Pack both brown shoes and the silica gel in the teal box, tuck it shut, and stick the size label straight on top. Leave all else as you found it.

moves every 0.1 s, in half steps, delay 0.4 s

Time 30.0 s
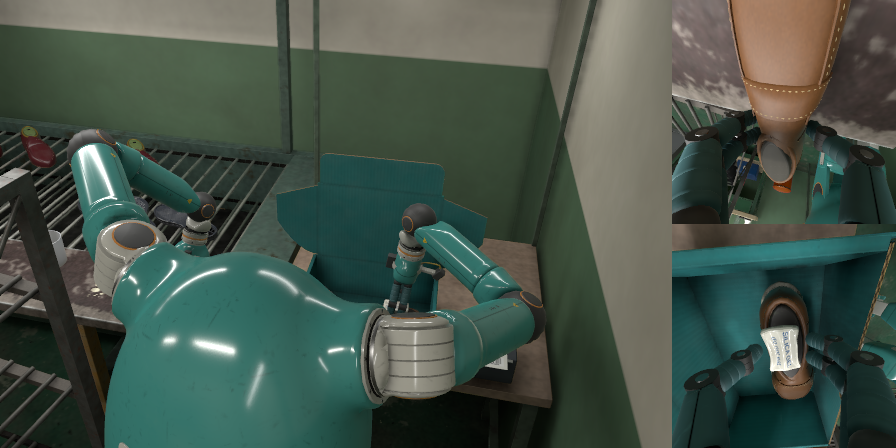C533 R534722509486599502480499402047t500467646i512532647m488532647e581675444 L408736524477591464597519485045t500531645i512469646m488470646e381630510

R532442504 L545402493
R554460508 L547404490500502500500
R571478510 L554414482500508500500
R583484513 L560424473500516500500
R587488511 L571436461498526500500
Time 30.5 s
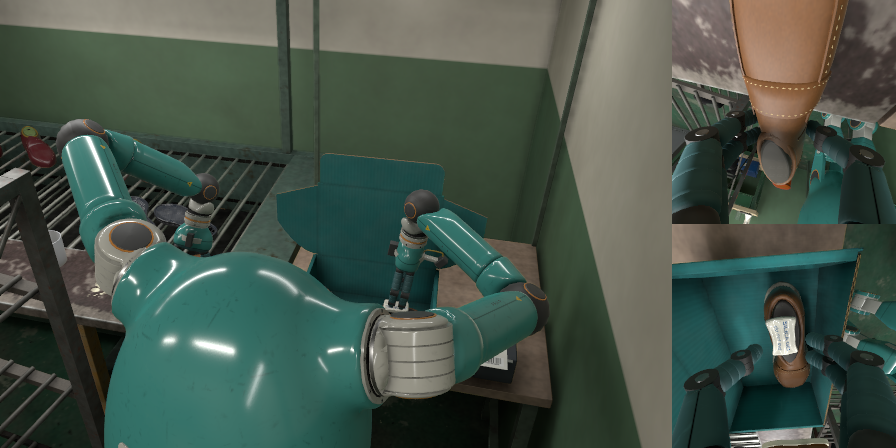C533 R536710510486599503481500402047t500467646i512532647m488532647e584668445 L414717524477591465597519485045t500531645i512469646m488470646e379620506

R585490511 L580448452498536502500e557466514
R581490510 L586464449500544502500e575468520
R571490510502500500500 L592474453500548500500e587476521
R554494506 L599486470498550500500e600486524
R532494504 L603494488500550500500e611494521
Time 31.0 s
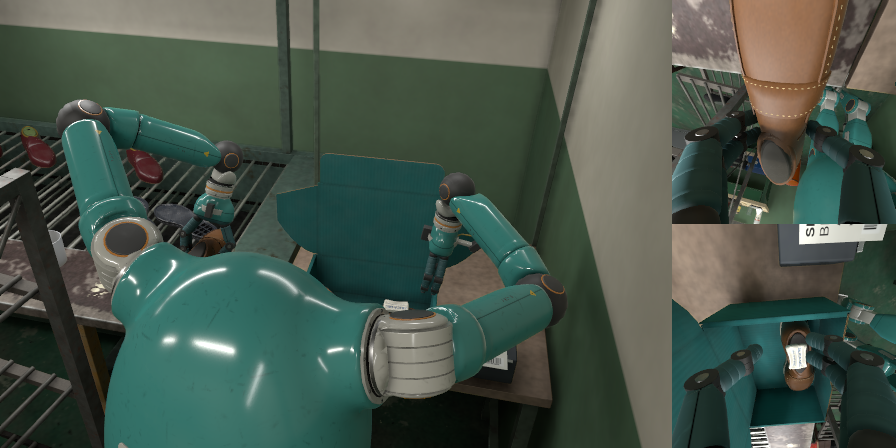C533 R555705513486599502481499402047t500467646i512532647m488532647e588663442 L429698518473591468595518473045t500531645i512469646m488470646e383613506

R514502501 L604506508500552500500e613508517
L606508526500552498500e612514509
L608514534498550498500e610522503
L607516536500550500500e606528498
L607514536502552498500e601528490
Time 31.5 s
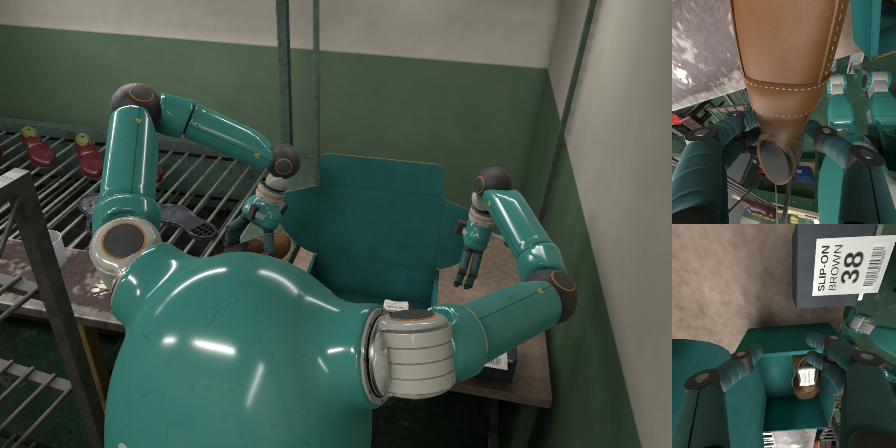C533 R572704515486599502481499402047t500467646i512532647m488532647e590659440 L457692508460590485569520431045t500531645i512469647m488470646e416608513

L607516536500552498500e596532483
L607514538500552498500e592532477
R500502500 L603516538502550498500e586536473
L594514535502546498500e574534472
L580510530502538498500e560528471
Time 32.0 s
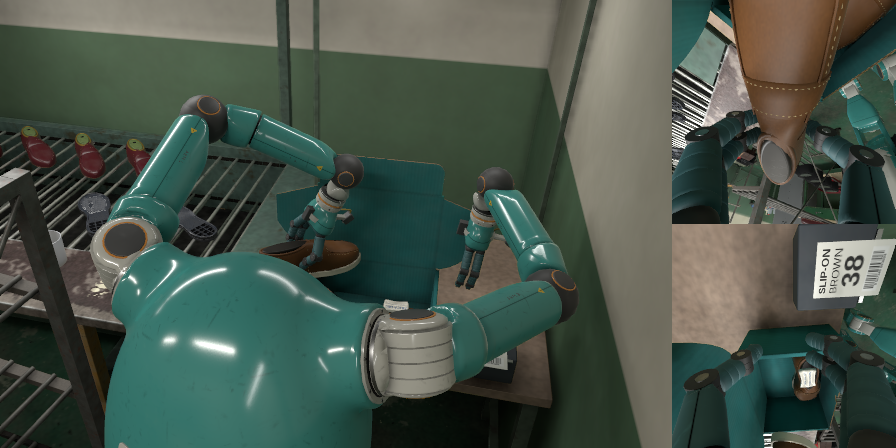C533 R572704515486599502481500402047t500467646i512532647m488532647e591659440 L484696517457590503533518407045t500531645i512469647m488470646e440614512

L556510522500528498500e542524479
L533504517500518498500e523512488
L513500509e508504497
L504500502
hold
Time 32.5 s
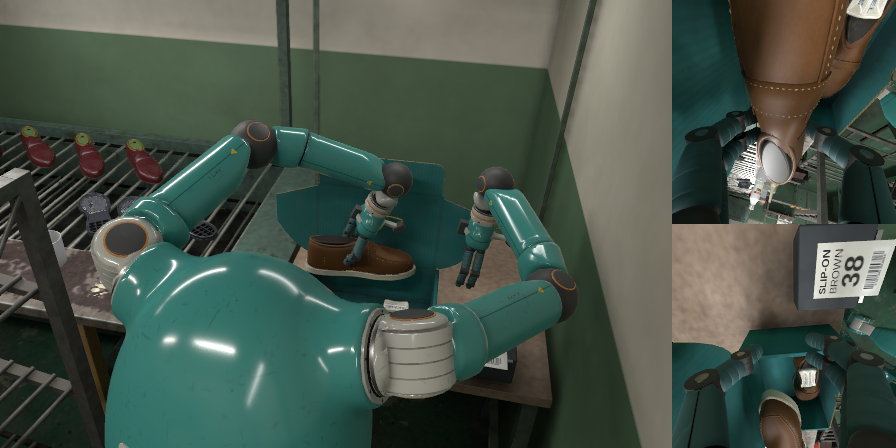C533 R572703515486599503481500402047t500467646i512532647m488532647e590659440 L511700526463590521490518402045t500531645i512469647m488470646e462623505

hold
L500510502
L500524506500498498500
L497542508498498496500
L497554508498498494500
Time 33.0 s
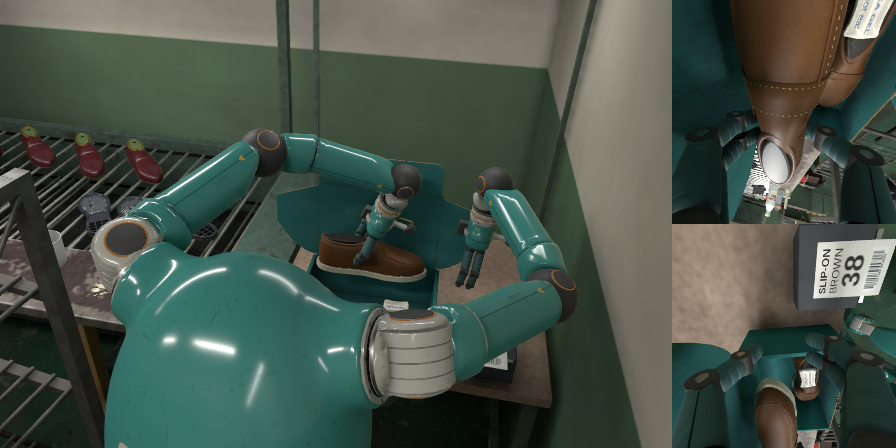C533 R572703515486599503481500402047t500467646i512532647m488532647e591659440 L516700528465591523482518403045t500531645i512469646m488470646e466625503

L500564506498498496500
L500570504
L500576502
L500576500
L500568500
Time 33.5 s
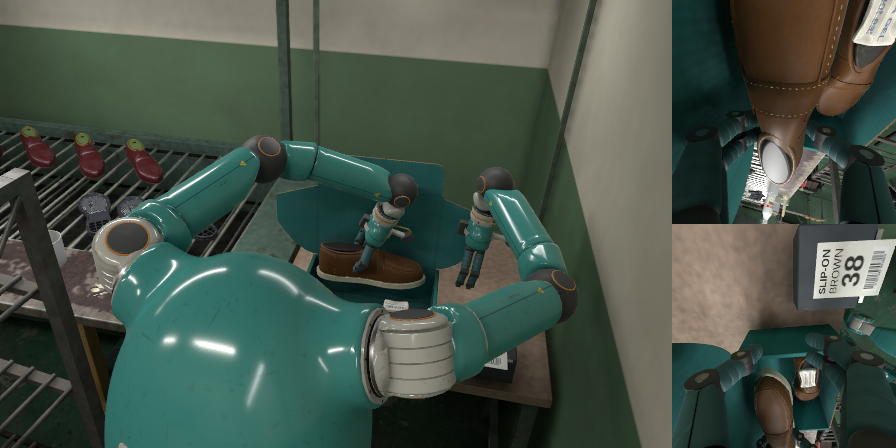C533 R572703515486599503481500402047t500467646i512532647m488532647e591659440 L516709530467592522484518403045t500531645i512469647m488470646e465630504

L500556502
L502540500
L500524500t500483495i500512497m500513497
L500510500t500494499i500504499m500505499
Lt500501500i500499500m500499500
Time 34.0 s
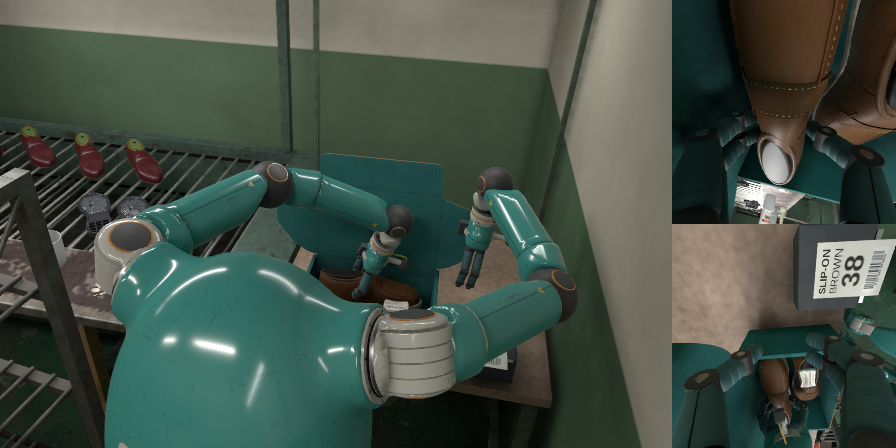C533 R572703515486599503481500402047t500467646i512532647m488532647e591659440 L516731530467592521484517403045t500531645i512469647m488470646e469646503

Lt500502500i500498500m500498500
Lt500502500i500497500m500496500
Lt500502500i500496500m500496500
Lt500502500m500496500
Lm500498500
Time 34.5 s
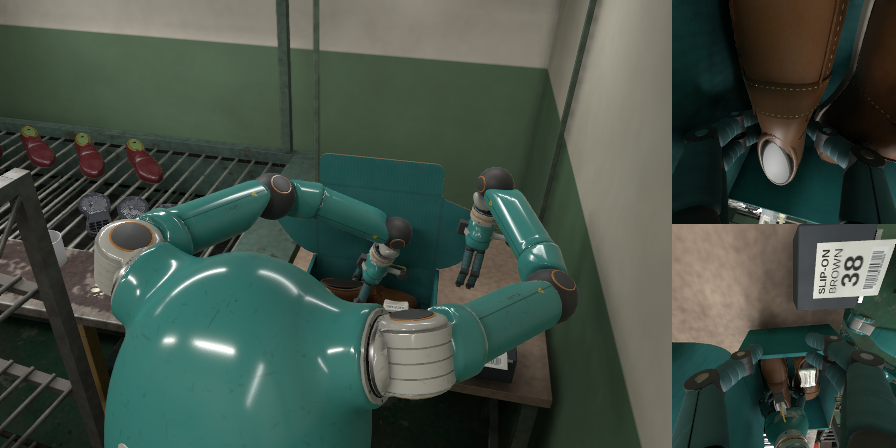C533 R572703515486599503481500402047t500467646i512532647m488532647e590659440 L516735530467592522484517403047t500533645i512469646m488469646e469649502

hold
hold
L500490500
L500476500
L500454500
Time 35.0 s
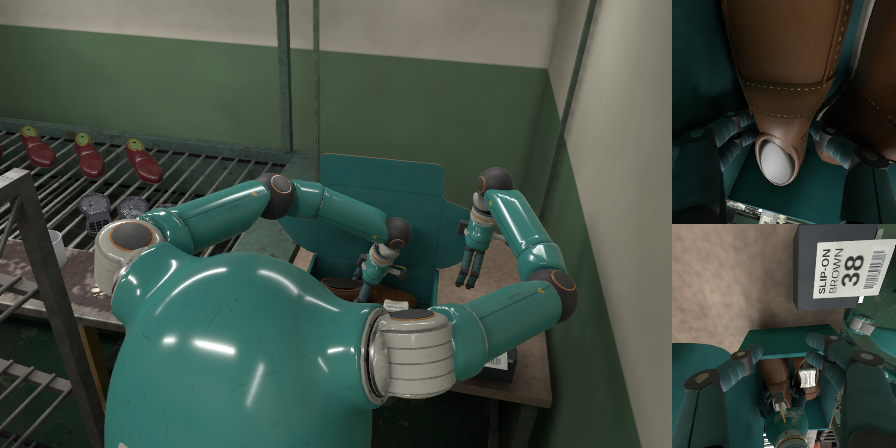C533 R572703515486599503481500402047t500467646i512532647m488532647e590659440 L516736530468592522484517403055t500537645i512464646m488465646e469649502

L500438498
L500424500500498500500m500499500
L500418498
L497422488
L494430475
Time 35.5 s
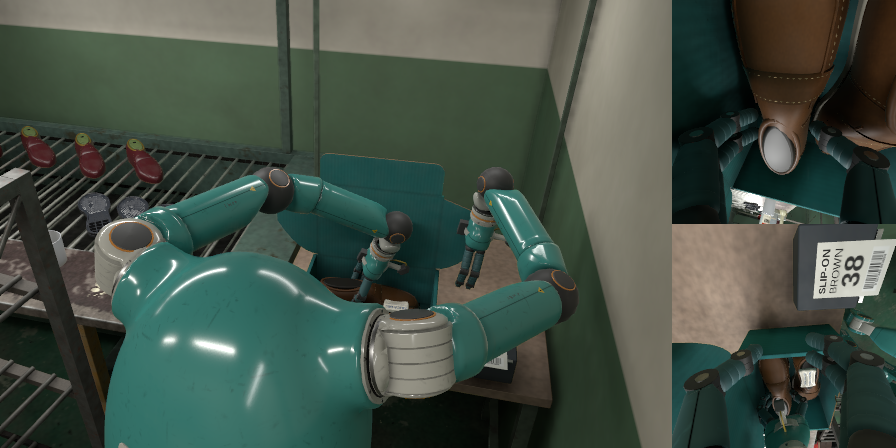C533 R572703515486599503481500402047t500467646i512532647m488532647e591659440 L516728530468592522484517403056t500538645i512464646m488464646e467642504

L495448467
L495468467e492464499
L496486480e496478498
hold
hold
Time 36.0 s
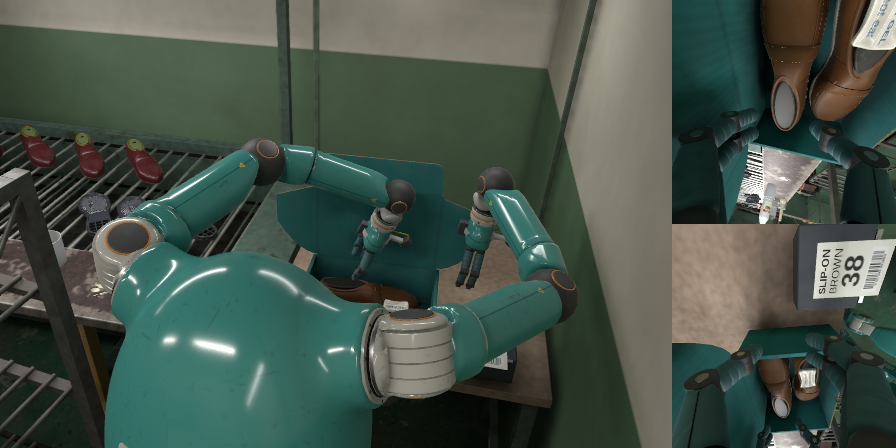C533 R572703515486599503481500402047t500467646i512532647m488532647e590659440 L515708527468592522485518403057t500537645i512464646m488464646e463628505

hold
hold
hold
B498502500
B494507501
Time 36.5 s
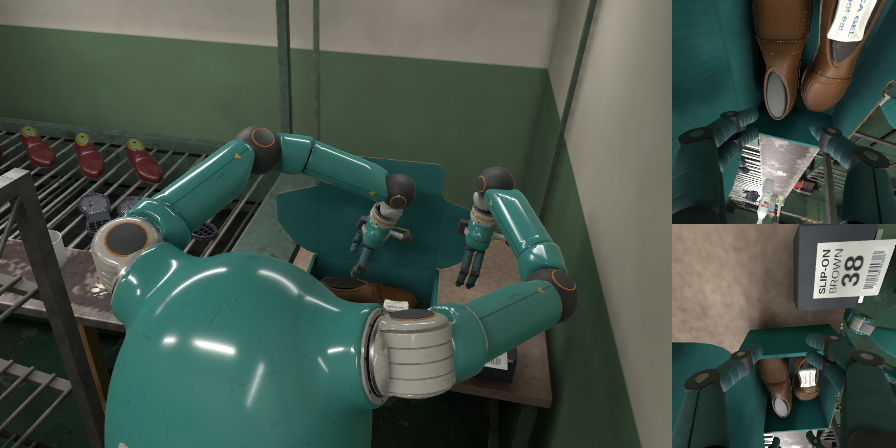C533 R572703515486599503481500402047t500467646i512532647m488532647e591659440 L514705523468592522485517403057t500537645i512464646m488464646e463625505

B487515502
L494498498 B481522503
B477528503
B474531504
B474530504
B477527504
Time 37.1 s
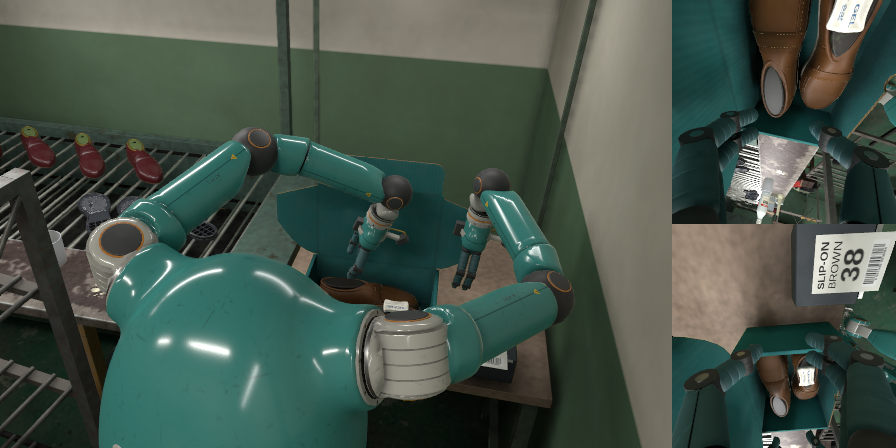C533 R569704514486599502481500402047t500467646i512532647m488532647e586659439 L511705522467592521485517403057t500537645i512464646m488464646e459625504

B481523503
B486516502
B493509501
hold
hold
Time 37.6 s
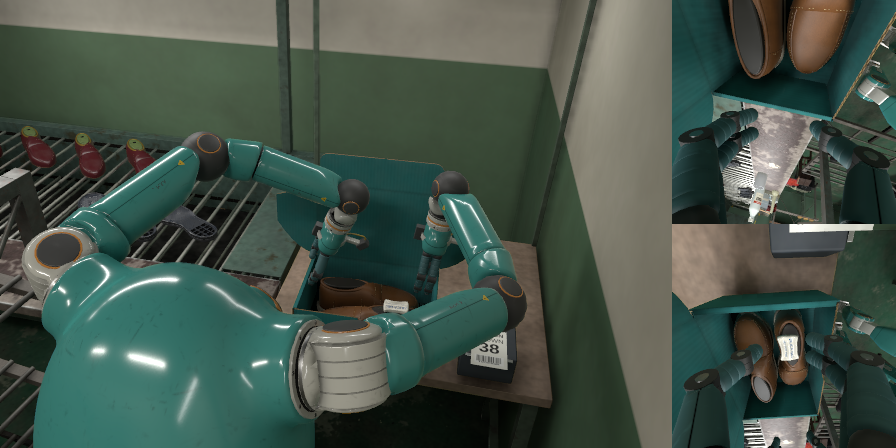C533 R546703509486599502482500402047t500467646i512532647m488532647e566659435 L488705516467592521487517402057t500537645i512464646m488464646e437625497

hold
hold
hold
hold
hold
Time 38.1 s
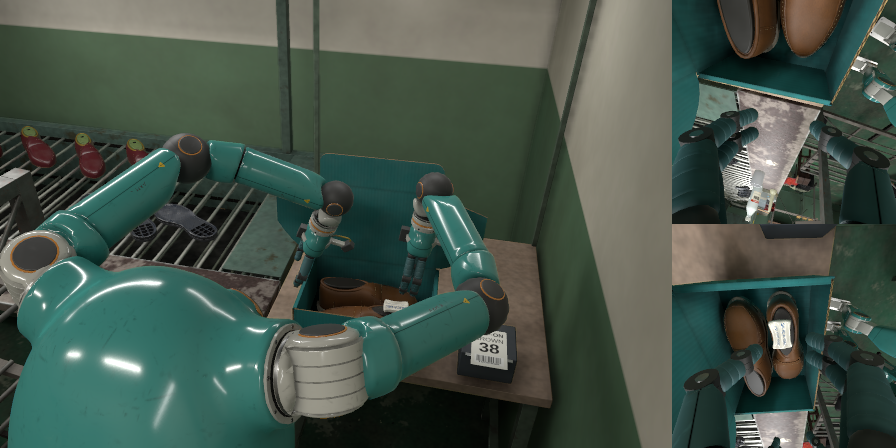C533 R540703508486599502483500402047t500467646i512532647m488532647e560659433 L482705515467592521487517402057t500537645i512464646m488464646e431625496

R508494505502500498500m500499500 L497490510500500496500t500499500i500501500
R513482509504500496500t500501500 L490478519503502490500t500497500i500503500m500503500
R525466518510502495500i500499500 L483458537503504482500t500496500
R536456527515502493500i500499500 L476440554504506474500t500497500i500503500
R549442536517500489500t500504499i500497500m500496499 L473426566506506468500t500497500i500502500
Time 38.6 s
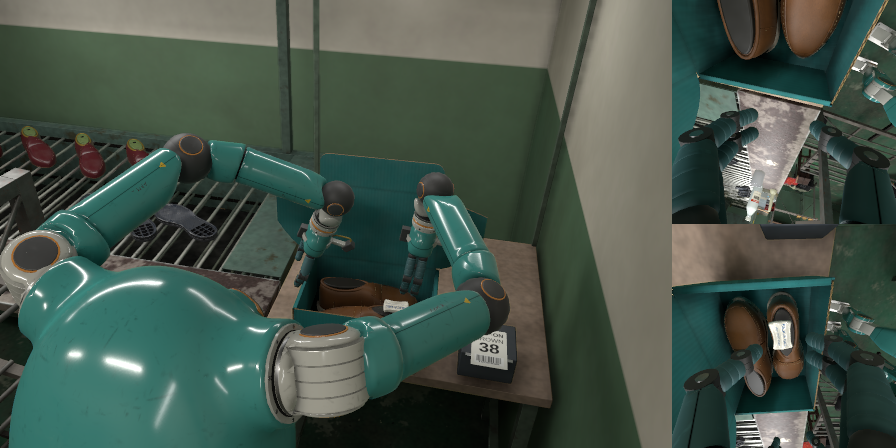C533 R540703508486599502483500402047t500467646i512532647m488532647e560659433 L482705515467592521487517402057t500537645i512464646m488464646e431625496

R557432541519502487500t500503500i500497500 L468422572507508464500t500491498i500507499m500507499
R561428543523502488500t500504499 L468420574505508464500t500495500i500505500m500504500
R561428543523502488500t500507498i500495499m500494499 L466422578507508464500t500496500i500505500m500504500
R563432543523502486500t500502500i500499500m500499500 L465438584507508464500t500498501i500504500m500503501
R563438545523502486500t500505499i500496499m500496499 L463456587507508464500t500497501i500504501m500504501
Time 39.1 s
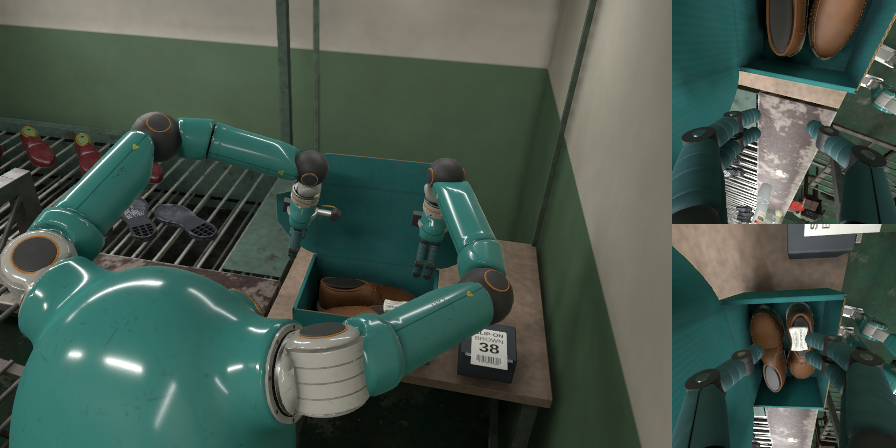C533 R551691516493599515482513402043t500470645i512530647m488530647e561651434 L477690529490596526487525404050t500533645i512467647m488466646e408614503

R568454549521502486500t500499501i500500501m500500501 L468476576506506470500i500504500
R570470550521502488500t500504500i500496500m500497500 L478490556504504480500t500498500i500501500m500501500
R559486541517502489500t500499501i500498501m500499501 L490498529501502490500t500493498i500505499m500505499
R542496527511502493500t500503500i500497500m500498500 L497500508t500499500i500501500m500502500
R519498514506500496500t500498500i500499500m500500501 Lm500502500
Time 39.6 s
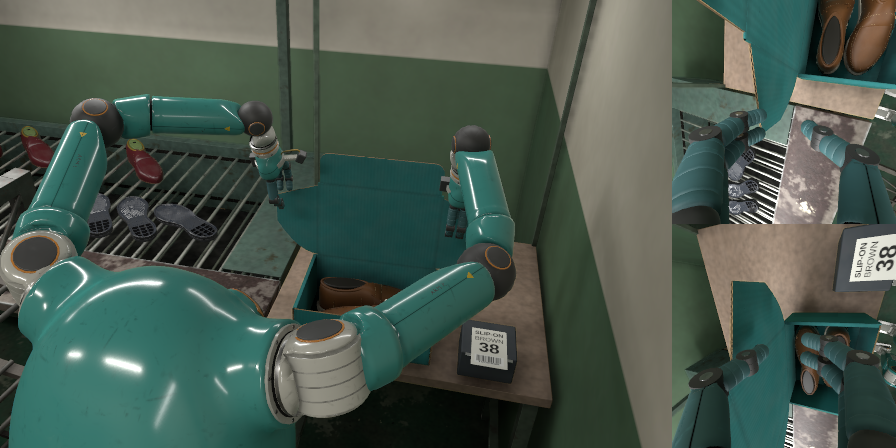C533 R568673529505593535483536408033t500475644i512526646m488525646e559641437 L468673551524592531490534407036t500527646i512474647m488473647e383614505

Rt500499500 Lt500503501
Li500499500
R502502500
Rm500500499
hold
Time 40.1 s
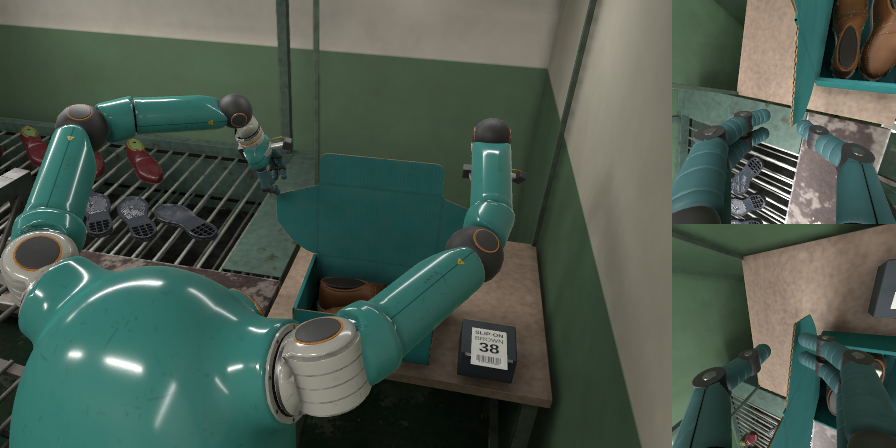C533 R579669537511589545485546413030t500477645i512524647m488524647e556639440 L466672557531590532491536407030t500523645i512477646m488476646e381616505

L500500500
hold
R500506500t500501500i500499500m500499500 L502506500t500497499i500501500m500501500
R500516500t500504499i500496499m500496499 L504516500t500494498i500504499m500504499
R502528498t500499500i500499500m500501500 L506526500t500499500i500501500m500501500e506502500
R504534498500498498500t500505499i500496499m500497499 L508532499502500500500t500495499i500504499m500504499e508504503
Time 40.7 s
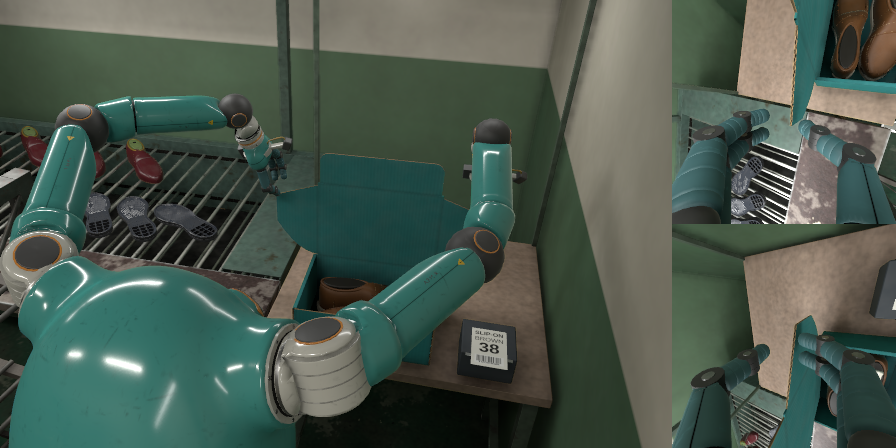C533 R580670537511588545485547413031t500475645i512523647m488524646e556639440 L466672557531590532491536407032t500525646i512476646m488476646e381616505

R504536500t500501501i500498501m500498501 L510532499t500499501i500502501m500502501
R502536500t500503501m500497501 L508534499t500497501i500504501m500504501
R500532500t500503501i500497501m500497501 L506528498t500497501i500503501m500504501
R502534500t500501500i500498500m500499500 L506526498t500499500i500501500m500501500
R502532500t500506498i500494498m500495498 L504518498t500494498i500505498m500505498
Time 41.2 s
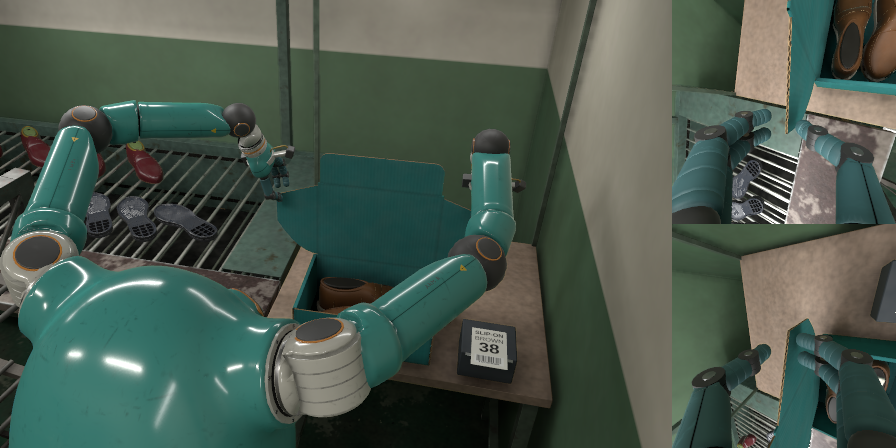C533 R580676537512588545486547413026t500478644i512521646m488522646e557642439 L468678557531590532491536407025t500521645i512479646m488479646e382616506

R500528500t500502500i500498500m500496500 L502508500t500498499i500502499m500502499
R500518500t500504499i500496499m500497499 Lt500493497i500506498m500506498
R500510500t500507498i500494498m500495499 Lt500489496i500509497m500509497
Rt500500501i500499500m500500501 Lt500486494i500512496m500512496
R500500500t500502500i500498500m500498500 Lt500503503i500499502m500499502
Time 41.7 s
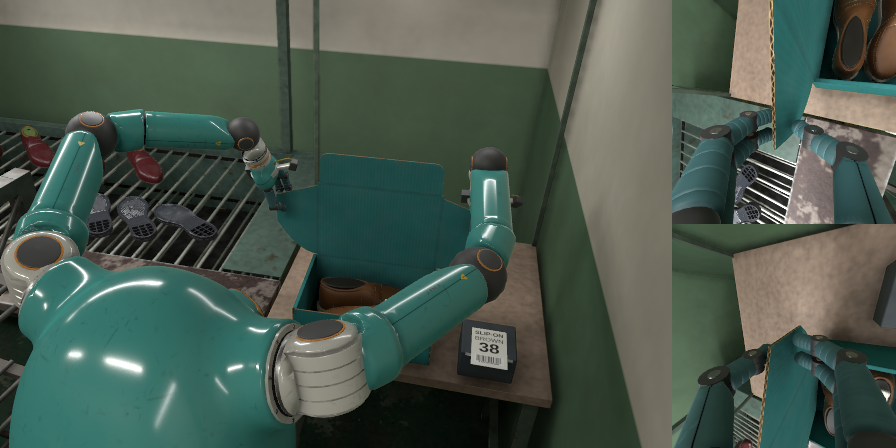C533 R580686537512588546486547413016t500483644i512516646m488517646e558648438 L470685556531589532491537407014t500515644i512484646m488484646e384620507

Rt500497501i500503501m500502501 Lt500506503i500495502m500495502
Rt500503499i500498500m500498499 Lt500500501i500500501m500500501
Rt500500501i500500501m500498501 L500500500t500489495i500508497m500509497
Rt500502500i500499500m500498500 Lt500485494i500512496m500512496
Rt500505499i500496499m500496499 Lt500503502i500498501m500498501
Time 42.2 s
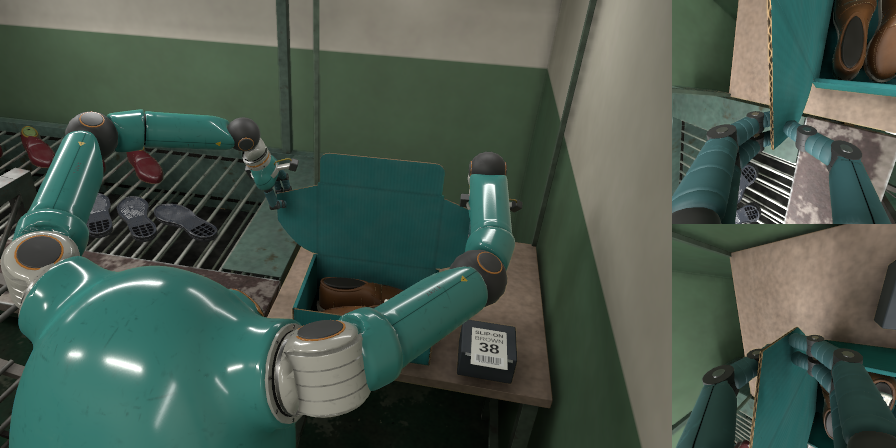C533 R580687537512588546486547413011t500486645i512513646m488515646e558648438 L470684556531589532491537407006t500511644i512488646m488488646e384620507

Rt500499500i500501500m500499500 Lt500499500i500501500m500501500
Rt500499500i500499500 Lt500493497i500505498m500506498
Rt500503499i500497499m500497499 Lt500488494i500510496m500510496
Rt500509497i500493498m500493498
Rt500501501i500499501m500498501 L500500500t500488495i500510496m500510496
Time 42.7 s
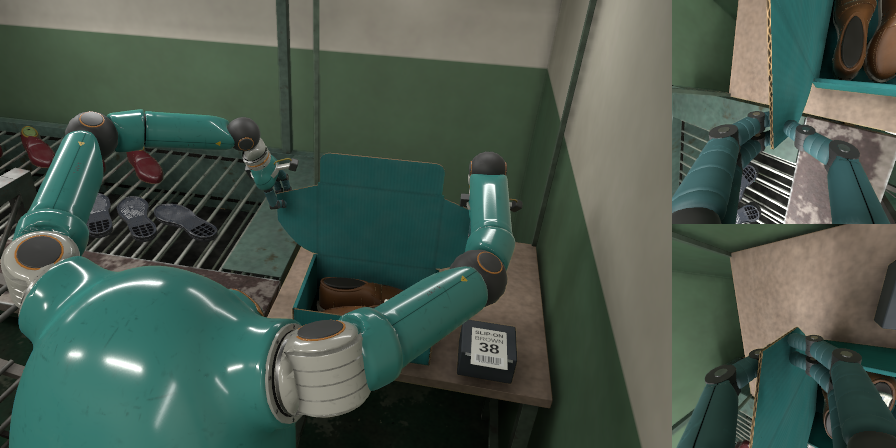C533 R580687537512588546486547413006t500489644i512512646m488512646e558648438 L470684556531589532491537407001t500509644i512490645m488490646e384620507

Rt500499500i500499500m500499500
Rt500504498i500496498m500496498 Lm500510496
Rt500511495i500491496m500491496 Li500511495m500511495
Rt500513493i500490495m500490495
Rt500514494i500490496m500489496
Ri500490496
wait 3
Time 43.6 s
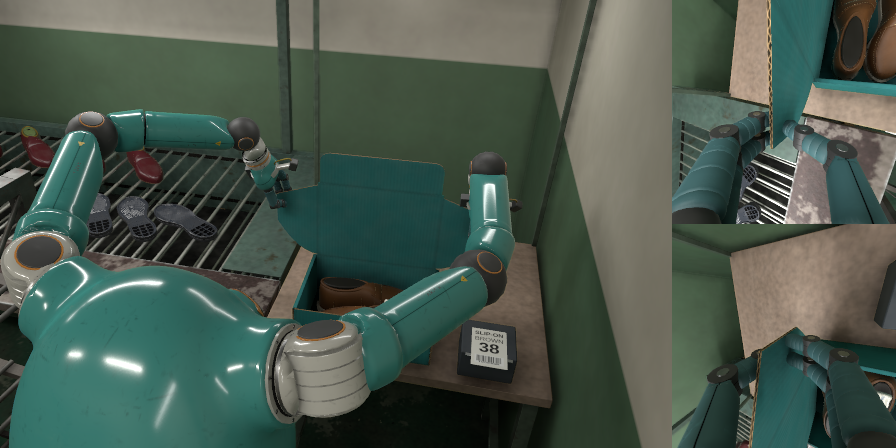C533 R580687537512588545486547413001t500491644i512509645m488509645e558648438 L470685556531589532491536407000t500506643i512491645m488491646e384620507

R497500492500514504500 L501500492498488500500
R493500483497528508500 L501500482494474502500
R490500477495536510500 L504500474492466501500
R486500475495540510500i500490496m500488495 L504500470492462501500i500509496m500512495
R482498475495544512500 L509500467490460501500
R478498474495546514500 L513498465490456501500
R474498476497548516500 L517498463488454499500
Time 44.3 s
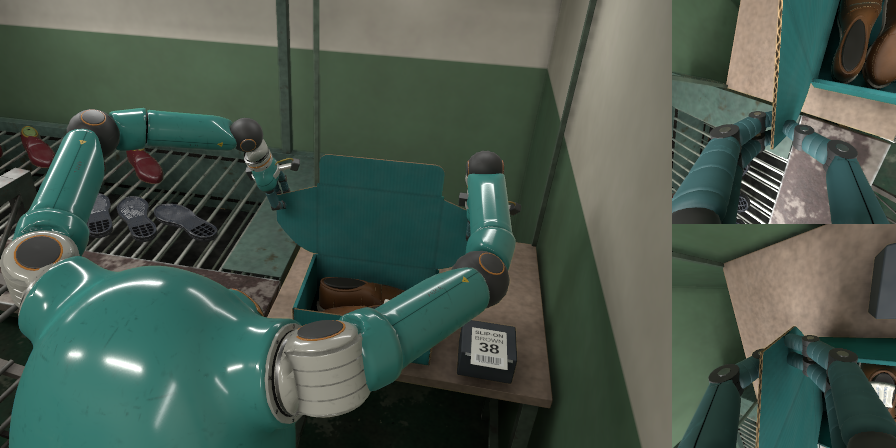C533 R580687534515590541469543416000t500492644i512508645m488510646e560648437 L469685553525591533506533406000t500506643i512492645m488490646e386618506

R470498476499550518500e500510498 L521498464488452497500t500489494i500509497m500514494
R468500477501550518500 L523500464488452495500
R466502479504550520500 L525502464488452495500
R464502479506550521500 L527502466489450493500e541492491
R461504481508548521500 L531504468491450491500
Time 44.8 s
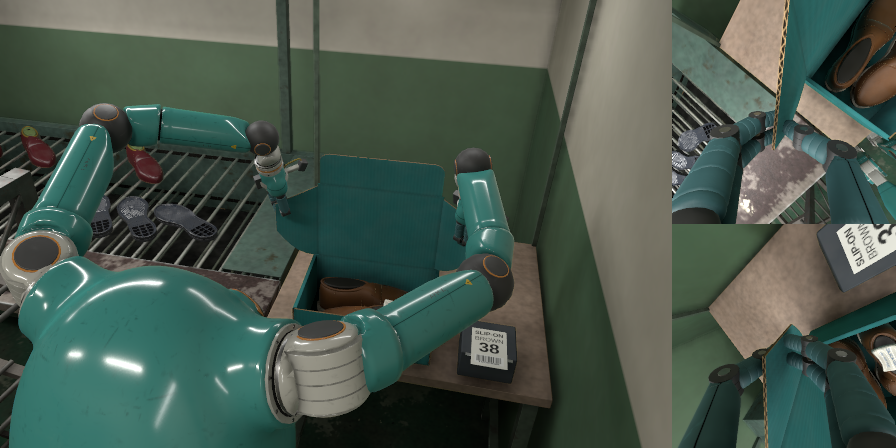C533 R575687526518594529430533437000t500491644i512507645m488509646e561649435 L471684544510594532545524414000t500506643i512492645m488490646e394615505

R461506483514546521500 L530504470491452487500
R463508483516546521500t500514493i500492497m500489495 L530508470493454485500
R463508485519544520500 L530508472495454486500
R463510487523540518500 L530508474497456484500
R465512487525538516500 L530510474501458482500
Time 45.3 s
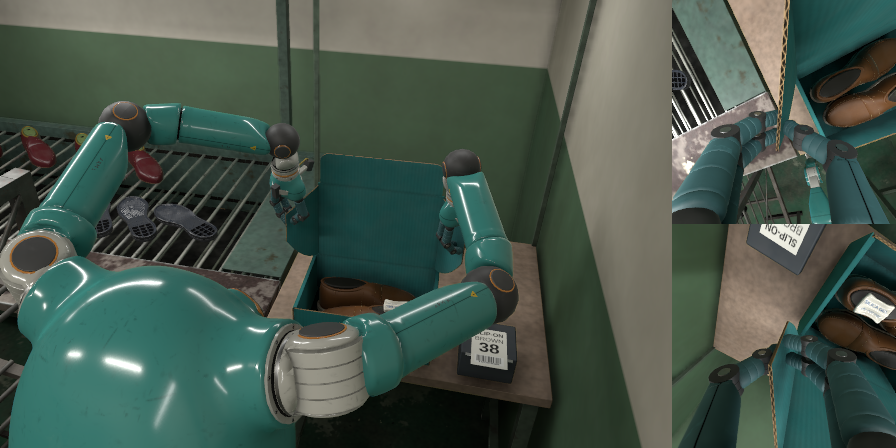C533 R567687520513595528406521474000t500492644i512507645m488508646e562652432 L477685536504596526577514438000t500506643i512492645m488491646e402613503

R467516487527534514500e511548461 L528512476505462482500
R471518488531528510500 L522514478508470481500
R477522486533520509500 L514518477512478481500
R483526485536510507500 L508520477516486481500
R489530481538502505500 L504524474516492481500e492488497
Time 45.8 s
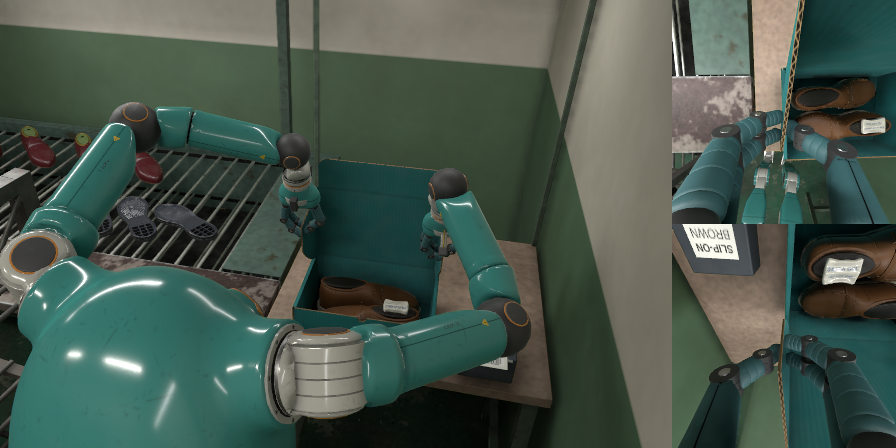C533 R556689516510589544402502518000t500492644i512507645m488508646e567664421 L485687528509596528598498478000t500507644i512493645m488491646e408613502

R494534479542494503500 L498528476518500481500e490490499
R498536480542488501500 L494530477521506484500
R500538480542484499500 L492532477521510484500t500487493i500507497m500511495
R502538480542482495500 L492532479521512484500
R504540480543480493500 L489534481521512486500
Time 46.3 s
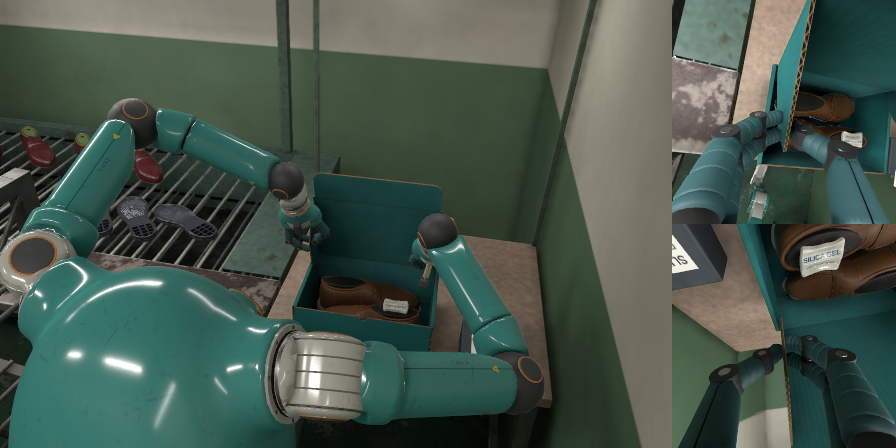C533 R552695511508570571404487524000t500492644i512507644m488507646e570678401 L487693521522588543598482488000t500507644i512493645m488492646e407610502

R505540484541480493500 L489532483521514488500
R507540487539480493500 L491532485521516490500
R509538489537480491500 L493532487519514489500
R509534489533482491500t500512494m500489494 L493528489517512491500i500506499
R509528491529486492500 L495522492513512493500
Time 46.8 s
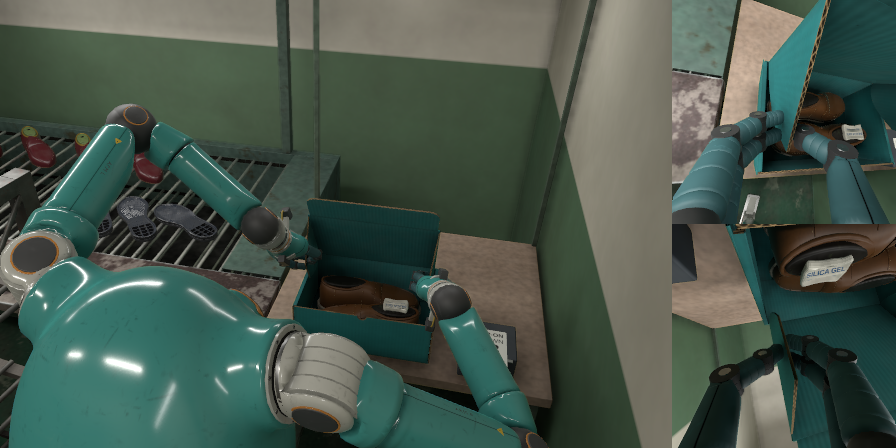C533 R552702506498541591402483505000t500493643i512507645m488507646e568688381 L485701516537575555593474474000t500508644i512493644m488492646e405614504

R506518494516492495500 L498512496506508496500
R502510498506496496500 L498504498502502498500
hold
hold
Ri500491497m500488493 L502498500t500485492
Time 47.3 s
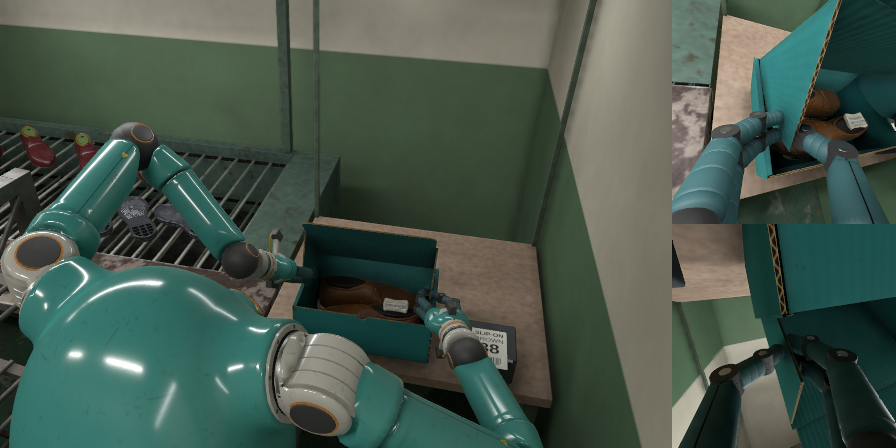C533 R553709503485514598402489486000t500493643i512508645m488508646e568687372 L483708513549563561587472459000t500508644i512493645m488492646e403625507

Le502492496
hold
hold
hold
Lt500492496i500503499m500506497
Lt500499500i500501500m500501500
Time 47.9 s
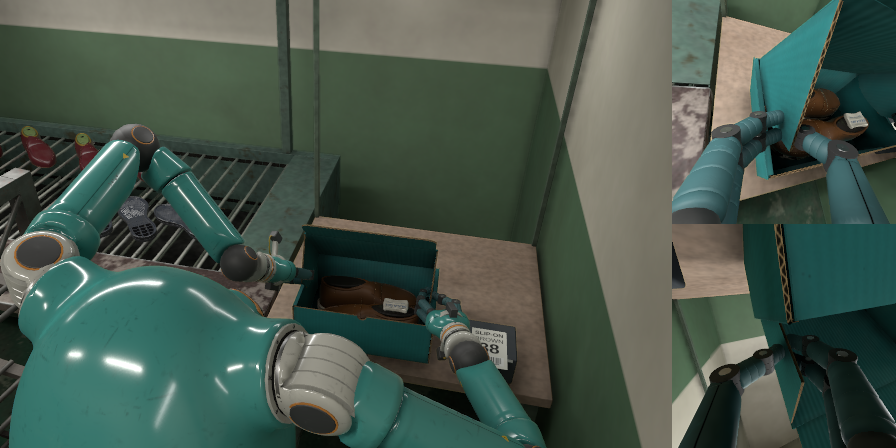C533 R553709503484513598402490485000t500493643i512508645m488508646e568685372 L483708513549562561587471459000t500508644i512493645m488492646e404625507

Lt500501500i500498500m500499500
Lt500503500i500497500m500497500
Lt500502499
hold
Rt500511495m500487492
hold
L500500500t500504501i500496501m500497500
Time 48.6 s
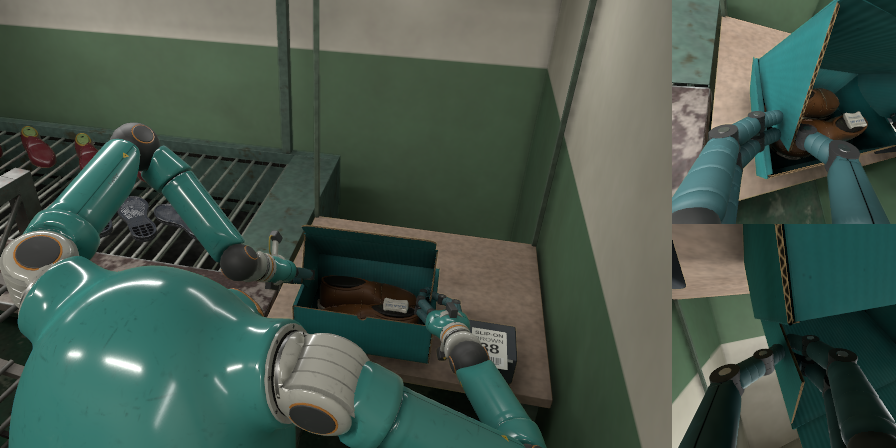C533 R553710503484514598402490485000t500493643i512508645m488508646e568685372 L483708513549562561587471459005t500511645i512490645m488488646e404625507

Li500494501m500496500
R500500500 L499488490t500507501i500490502m500493500
L496472472m500493500
L493458463500502502500t500507500i500494501m500494500
L491452463500504504500m500497500
L479442480503510510500t500505500i500497500m500497500e479434484
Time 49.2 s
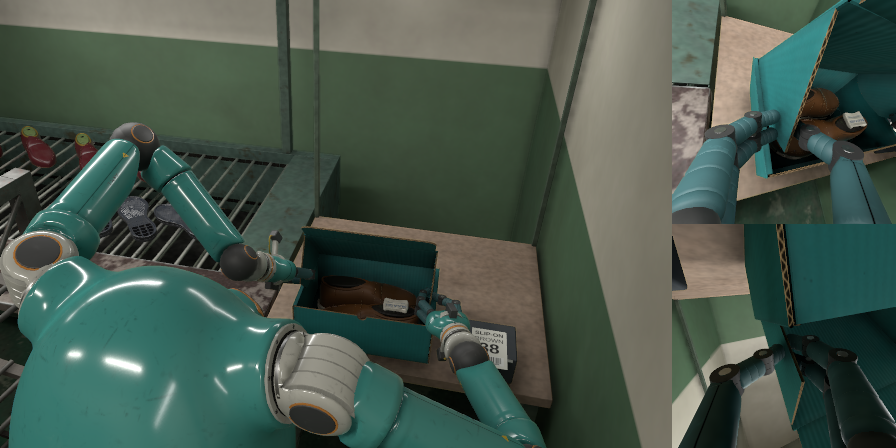C533 R553710503484514598402491485000t500493643i512508645m488508646e568685372 L483708513549562561587471459011t500514645i512487645m488485646e404625507

L463424505506520523500e446402472
L452410522505528533500t500504500i500496499m500496500e417384457
L446402530507532537500i500497500e406382441
L453408530507534539500t500505500i500495500m500496500
L470410528507536539500
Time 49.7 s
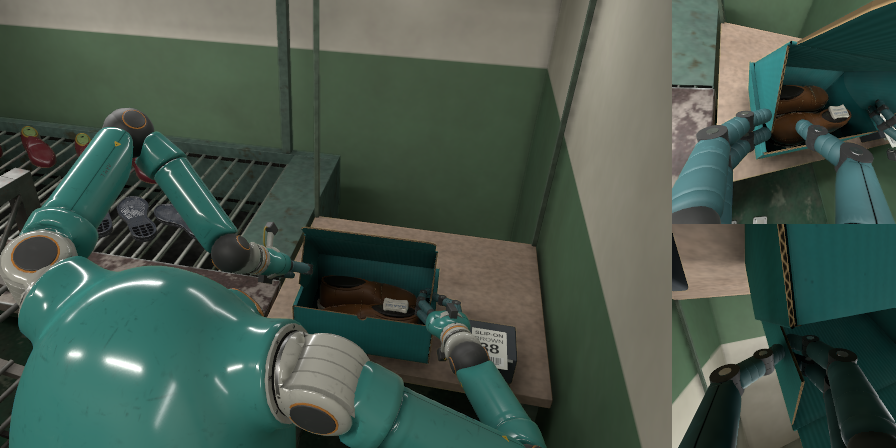C533 R553710503484514598402491485000t500493643i512508645m488508646e568685372 L480696505550563560586475455027t500522645i512478647m488478646e402614504

L490428523507534537500t500505500i500495500m500496500
L514438521509534537500t500503500i500497500e511462465
L541454515509534539500t500504500i500496500m500496500e539484489
L565468511509536539500m500497500e572496500
Rt500510496m500486492 L586484507509536541500t500504500i500496500m500495500e600504502
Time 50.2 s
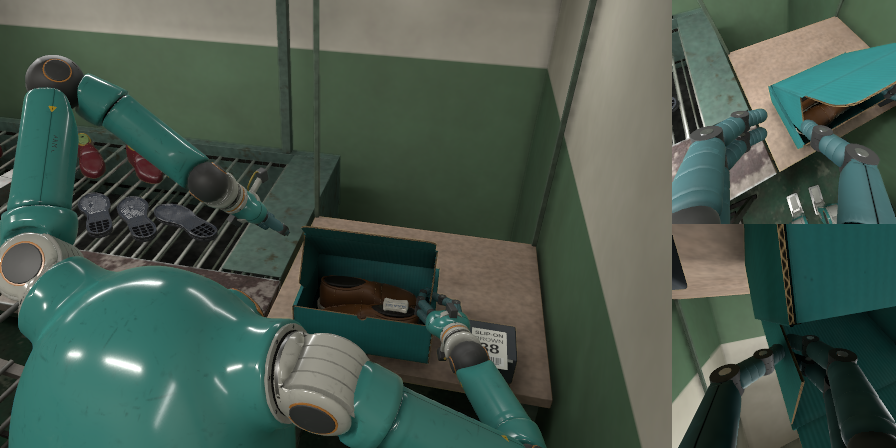C533 R553710503484514598402491485000t500493643i512508645m488508646e568685372 L468672513543575551571506430038t500528645i512473647m488473646e381586488

L606490502509536539500e621512497
L616502499509534539500t500504500i500495500m500495500
L618498499511534537500
L616494499509534535500t500505500i500495500m500496500
L606502498507532533500
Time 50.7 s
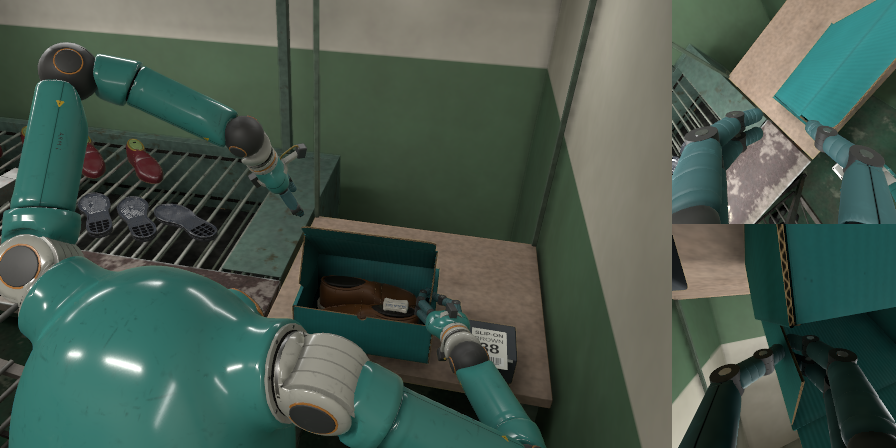C533 R553710503484514598402491485000t500493643i512508645m488508646e568685372 L481660517530584545538533414048t500533645i512468647m488468646e395581484

L589506493508528527500t500505500i500495500m500495500
L560512483507518519500
L530518474505510510500t500504500i500496500m500495500
L506526470t500503500i500497500
L494534469
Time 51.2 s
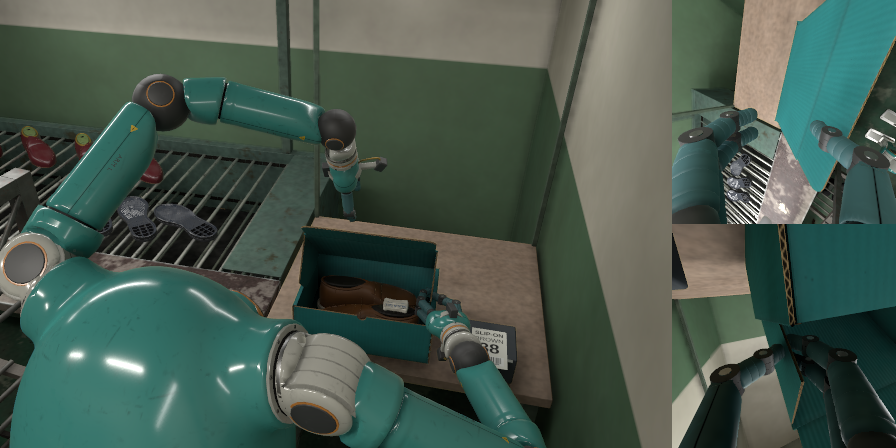C533 R553710503484514598402491485000t500493643i512508645m488508646e568686372 L515661516512589544491545411060t500539645i512462647m488462646e436598479

L492542473e498496496
L496550478e504504496
L499556486t500504500e508514501
L498566498e511526509
L501562508t500507501e511528509
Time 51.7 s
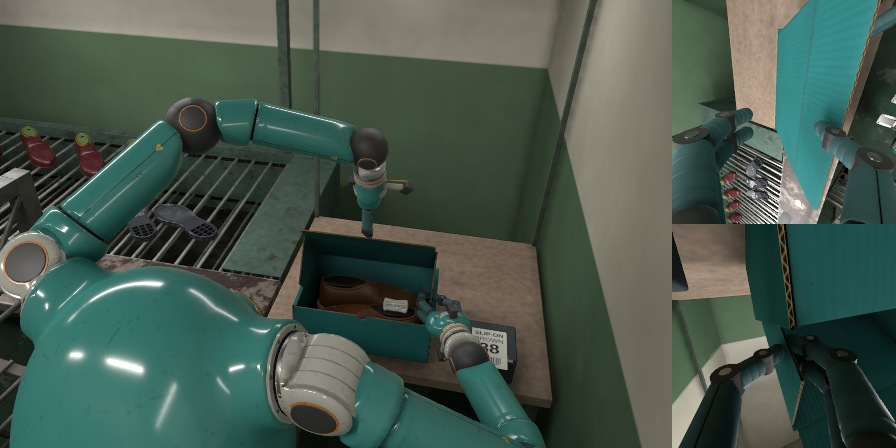C533 R553710503484514598402491485000t500493643i512508645m488508646e568686372 L520666509509588546482547414067t500542645i512458647m488457646e441600476

Rt500506498i500496499m500491496 L503562516t500509501e513534509
Rt500501500i500501500m500499500 L504564524t500515502
Rt500499500i500502500m500501500 L504562530t500520502
Rt500498499i500503500m500502500 L506550529t500521502
Rt500498499i500504500m500503500 L504526522t500516500
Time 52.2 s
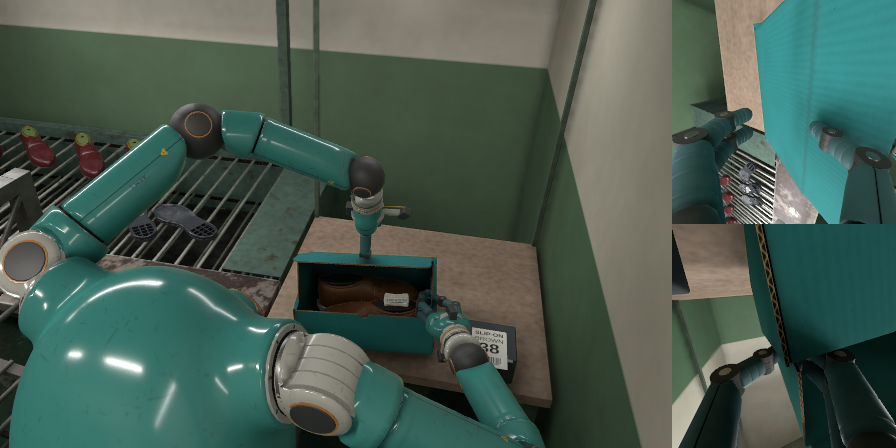C533 R554711503484514598401491485000t500492644i512507646m488508646e568686372 L520679507510588546483547414060t500534644i512457647m488457646e443603476

Rm500503500 L503510510t500510500
Lt500504500
Rt500499500i500502500 L500502502t500501500
Rt500498500m500501500 Lt500499500
Rt500497501i500502500m500501500 Lt500497500
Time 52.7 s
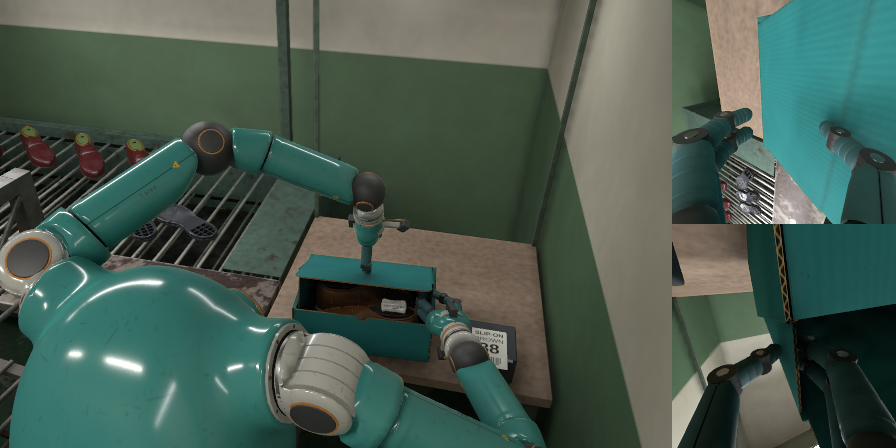C533 R553709503484512598402491485004t500489644i512510646m488510646e568685373 L521690514509589545482546413076t500551646i512457647m488457646e445612479

Rm500502500 Lt500495500
R500502498t500498501 Lt500495500
Ri500501501 Lt500495500
Rt500499501 Lt500496500
Lt500496500
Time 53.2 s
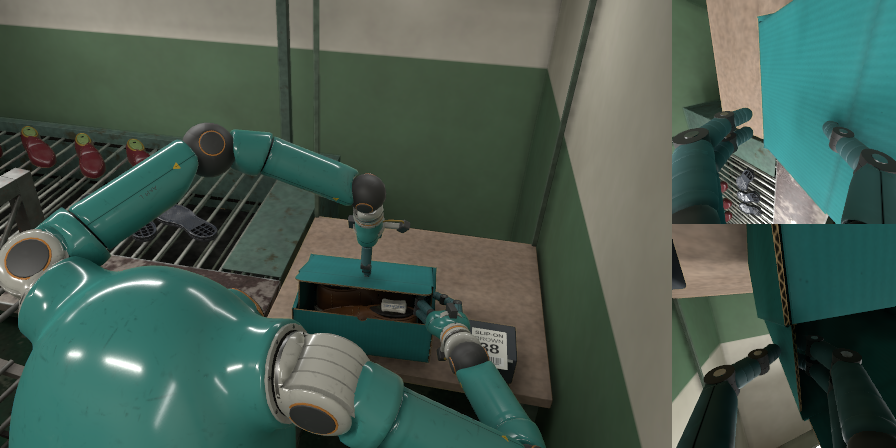C533 R553710503484513598402491485009t500487644i512513646m488513646e568685372 L521691514509588546482547413077t500551646i512457647m488457646e446612479

hold
L500498500
L500488500
L500476500
L500454504500498500500t500500499
